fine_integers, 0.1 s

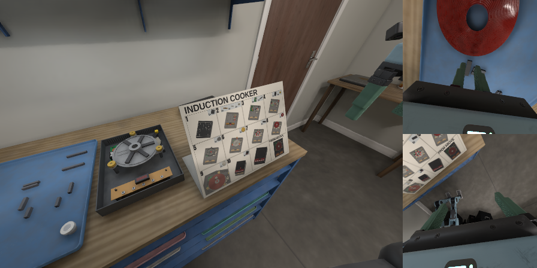R 402 -420 1155, 0 0 -100, 0 -100 0, 110. L 341 583 923, 0 1 -100, 89 45 0, 21. Base. Camera 203 -11 1305, 75 -10 -65, -13 -99 0
40203,-42011,115472,-31415,9,-7,11000,34143,58303,92316,-16445,-26666,-104,2093,0,0,0

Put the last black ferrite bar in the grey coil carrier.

40203,-42005,115476,-31416,11,-9,11000,34195,58244,92008,-16460,-26664,-57,2093,-2,-3,1
